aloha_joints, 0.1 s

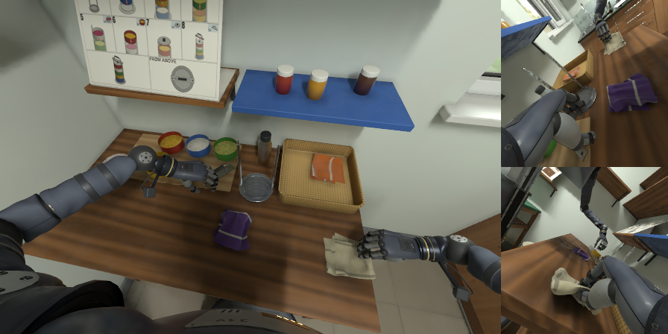R joints 10 69 -50 81 150 -69 -125, 330 -313 54, 1 53 -85, 1 85 53, 0, tips 15 36 125, 20 50 126, 4 52 126, -13 48 122, -28 49 109. L joints 25 59 -44 102 98 -51 -58, 458 218 113, 6 -17 -98, -29 94 -18, 40, tips 15 -20 125, 21 -75 125, 4 -75 125, -13 -75 122, -28 -77 109. Torso joints 793. Base. Head 8 52. Camera 124 11 698, 61 9 -79, 14 -99 0
[0.443, 1.028, -0.761, 1.774, 1.712, -0.882, -1.004, 0.42, 0.015, -0.020, 0.125, 0.021, -0.075, 0.125, 0.004, -0.075, 0.125, -0.013, -0.075, 0.122, -0.028, -0.077, 0.109, 0.182, 1.201, -0.872, 1.418, 2.617, -1.207, -2.190, 0.00, 0.015, 0.036, 0.125, 0.020, 0.050, 0.126, 0.004, 0.052, 0.126, -0.013, 0.048, 0.122, -0.028, 0.049, 0.109, 0.793, 0.000, 0.000, 0.000, 0.140, 0.908]

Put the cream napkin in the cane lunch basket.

[0.442, 1.028, -0.761, 1.774, 1.713, -0.881, -1.005, 0.42, 0.015, -0.020, 0.125, 0.021, -0.075, 0.125, 0.004, -0.075, 0.125, -0.013, -0.075, 0.122, -0.028, -0.077, 0.109, 0.176, 1.250, -0.863, 1.519, 2.610, -1.135, -2.135, 0.00, 0.017, 0.052, 0.119, 0.020, 0.039, 0.122, 0.004, 0.046, 0.123, -0.013, 0.047, 0.122, -0.028, 0.049, 0.109, 0.793, 0.000, 0.000, 0.000, 0.142, 0.908]
